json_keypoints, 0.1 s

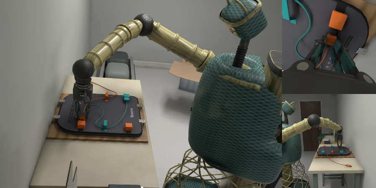R 670 272 67, 5 -11 -99, 93 36 0, 25. Camera 196 1228 781, 19 -85 -49, -95 -28 12
{"arm": {"points": [664.7, 285.7, 186.6, 649.4, 264.0, 67.4, 691.1, 280.2, 67.5]}}

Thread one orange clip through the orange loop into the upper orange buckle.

{"arm": {"points": [663.7, 289.0, 185.4, 655.4, 270.1, 66.2, 683.3, 280.9, 66.3]}}
